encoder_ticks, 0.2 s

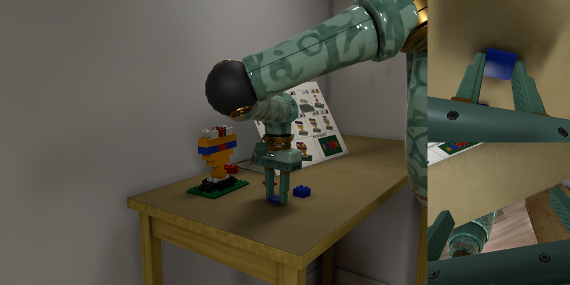R joints 119 46 -92 69 -134 140 151, 543 -361 1188, 0 0 -100, 0 -100 0, 110. L joints 65 52 -87 116 90 -94 11, 387 226 818, 1 1 -100, 99 12 1, 31. Torso joints 331. Base. Camera -269 876 1134, 80 -57 -19, -58 -81 -2
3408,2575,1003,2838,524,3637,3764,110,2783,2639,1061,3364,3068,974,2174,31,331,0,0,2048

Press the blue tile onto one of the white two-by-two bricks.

3407,2575,1003,2838,524,3636,3763,110,2818,2651,1067,3390,3117,941,2199,21,331,0,0,2048
